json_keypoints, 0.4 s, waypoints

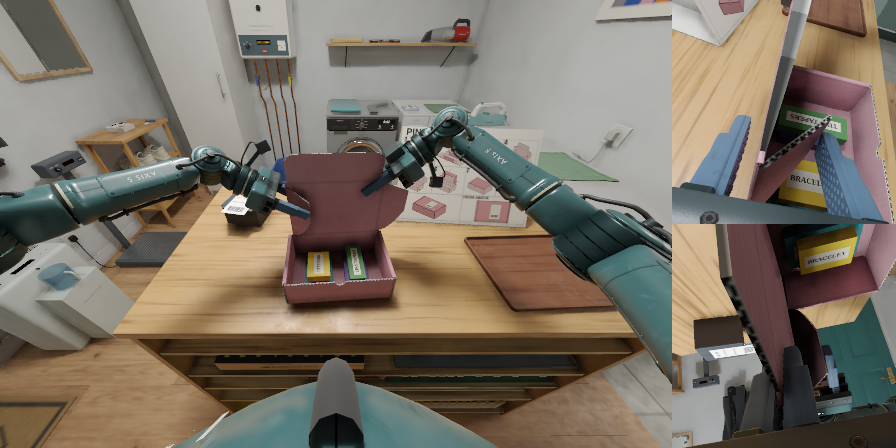R 571 -72 206, -6 76 -65, -100 -7 1, 3. L 545 76 175, 7 -85 -52, -100 -8 1, 50. Base. Head 0 40. Camera 114 0 482, 77 0 -64, 0 -100 0
{"right": {"points": [577.6, -163.0, 283.7, 581.8, -71.1, 205.8, 559.2, -72.8, 206.0]}, "left": {"points": [536.7, 177.8, 237.8, 510.1, 72.8, 175.4, 579.6, 78.7, 174.9]}, "base": [0.0, 0.0, 0.000], "head": [0.001, 0.698]}

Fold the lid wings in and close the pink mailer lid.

{"right": {"points": [577.3, -163.3, 284.6, 580.2, -71.5, 206.6, 560.2, -73.0, 206.7]}, "left": {"points": [539.3, 177.9, 237.7, 532.9, 74.5, 175.2, 562.7, 77.1, 175.0]}, "base": [-0.5, 0.3, 0.000]}
